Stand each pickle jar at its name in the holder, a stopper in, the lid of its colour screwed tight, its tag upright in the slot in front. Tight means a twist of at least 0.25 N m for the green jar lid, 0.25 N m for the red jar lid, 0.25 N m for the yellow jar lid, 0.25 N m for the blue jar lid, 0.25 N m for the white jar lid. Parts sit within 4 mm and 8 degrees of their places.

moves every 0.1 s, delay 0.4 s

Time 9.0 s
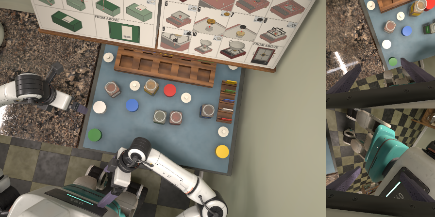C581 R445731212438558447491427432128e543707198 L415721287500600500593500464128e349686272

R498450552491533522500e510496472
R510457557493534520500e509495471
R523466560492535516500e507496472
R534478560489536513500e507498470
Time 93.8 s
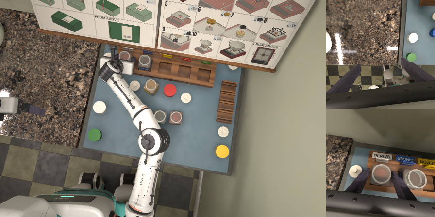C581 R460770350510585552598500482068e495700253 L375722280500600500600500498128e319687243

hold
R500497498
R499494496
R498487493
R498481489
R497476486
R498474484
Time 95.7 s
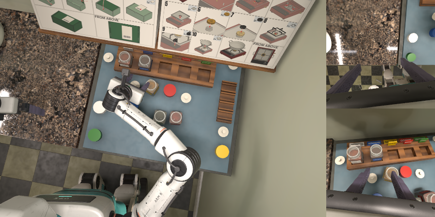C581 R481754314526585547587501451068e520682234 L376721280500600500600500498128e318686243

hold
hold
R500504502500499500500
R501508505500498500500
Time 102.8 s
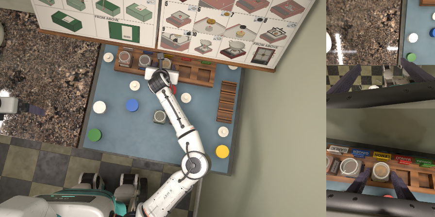C581 R504762337509585553598500483068e529697234 L376721280500600500600500498128e319686243

R505487464499530500500e495479494
R507493457499536500500
R508498454499538500500
R507502452499538499500
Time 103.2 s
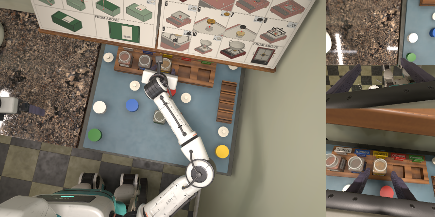C581 R504752328516585551595500469068e531691229 L376721280500600500600500498128e319686243

R506505450499537499500e491490503
R505507450499536500500e492492503
R503508451499536500500
R503510456499533500500
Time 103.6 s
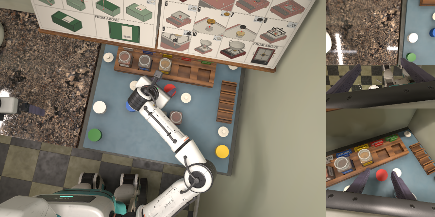C581 R507751308540585534565500424068e529685228 L376721280500600500600500498128e319686243

R502510464499527500500
R501508475499519500500
R500505486499512500500
R500502494499506500500
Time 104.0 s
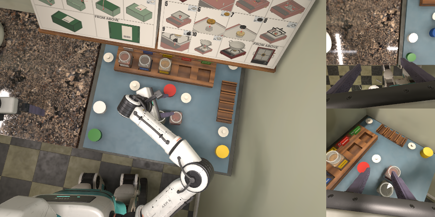C581 R509754287552585510518501402068e527683229 L376721280500600500600500498128e319686243

hold
hold
R501505501
R503510501
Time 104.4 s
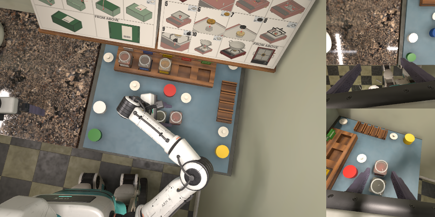C581 R509756280553585498497500400068e527684230 L376721280500600500600500498128e319686243

R507515501e504504499
R511519500e506505497
R513520500
R513520500
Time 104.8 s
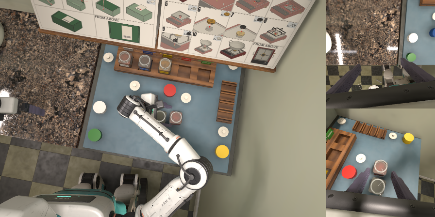C581 R510758280553585498497500400068e527685230 L376721280500600500600500498128e319686243

R513521500
R512520499
R508512499
R504505500
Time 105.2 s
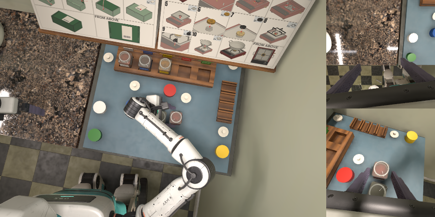C581 R515767280553585498497499400068e529688230 L376721280500600500600500498128e319686243

hold
hold
R500500500
hold
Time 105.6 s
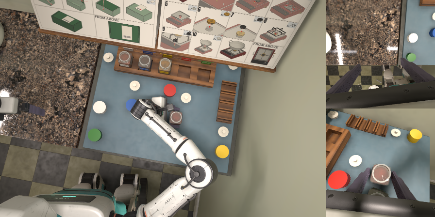C581 R519772280553585498497499400068e532691229 L376721280500600500600500498128e319686243

R500500500500500500460
R500500500500500500460
R500500500500500500460
hold
R500500500500500500460
R500500500500500500490
R500500500500500500490
R500500500501500501490
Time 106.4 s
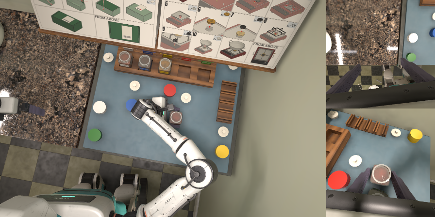C581 R519772280553585498497500400056e532691229 L376721280500600500600500498128e319686243

hold
R500501500500500500500
hold
hold
R500500500
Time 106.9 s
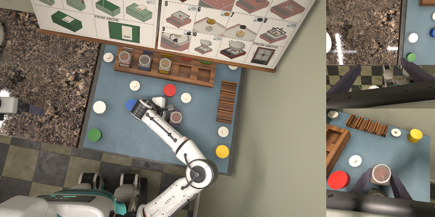C581 R519772280553585499497500400056e532691229 L376721280500600500600500498128e319686243

hold
hold
R500497500
R500492501500499501500
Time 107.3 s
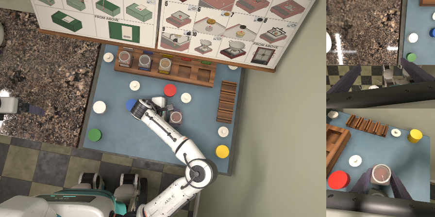C581 R519772280553585498497500400056e532691229 L376721280500600500600500498128e319686243

R503481507500494500500
R506473516501488500500
R512473531501479500500
R517479545500471499500
R518485552500467499500
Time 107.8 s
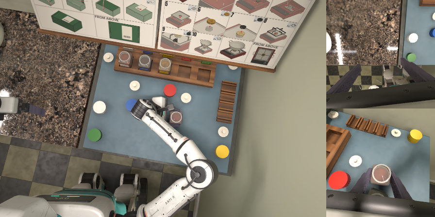C581 R519770280552585499499499400056e532690227 L376721280500600500600500498128e319686243

R516490554500465500500
R512494554501464500500
R509497553501464499500
R504500552501464499500
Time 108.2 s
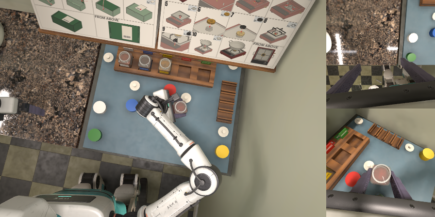C581 R525760296549585517534499406056e535690224 L376721280500600500600500498128e319686243

R501502549501464500500
R498504540501468500500
R495505531501474500500e495508510
R493504521501482500500
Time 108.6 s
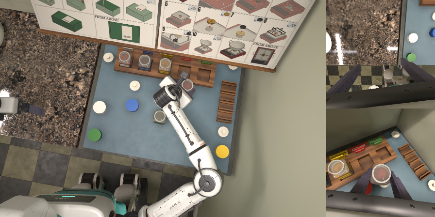C581 R530758319533585540578499437056e537695224 L376721280500600500600500498128e319686243

R494502513501490500500
R497501506501496500500
hold
hold
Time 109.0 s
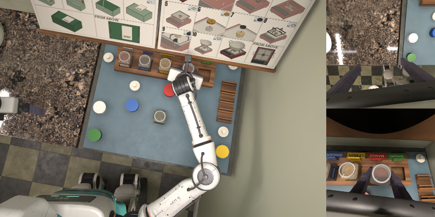C581 R529761335512585551597500476056e536699228 L376721280500600500600500498128e319686243

R499499499
hold
R499503499
R499507499501500500500
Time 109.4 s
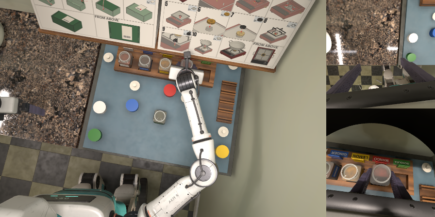C581 R528761338509585552598500482056e535700229 L376721280500600500600500498128e319686243

R499511499
R499512499
R500512499
R500511499
R500508500
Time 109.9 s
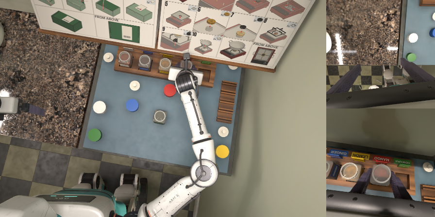C581 R528765337509585553598500482056e536701228 L376721280500600500600500498128e319686243

R500504500
hold
hold
R500501499500500500514
